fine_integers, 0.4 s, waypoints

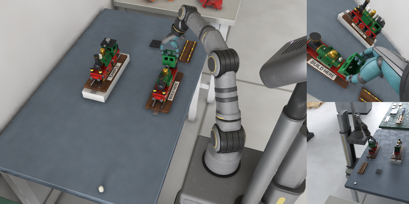R 378 -365 177, -24 5 -97, 97 -4 -25, 43, tips 13 10 105, 20 69 105, 6 63 104. Base. Camera 92 698 1061, 22 -64 -74, -95 -32 -1
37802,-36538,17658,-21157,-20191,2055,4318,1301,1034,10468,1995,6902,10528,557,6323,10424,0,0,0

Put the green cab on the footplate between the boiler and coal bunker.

37806,-36541,15888,-21099,-20278,2063,2829,1470,2358,10352,1921,6198,10525,549,6126,10415,5,-3,-1
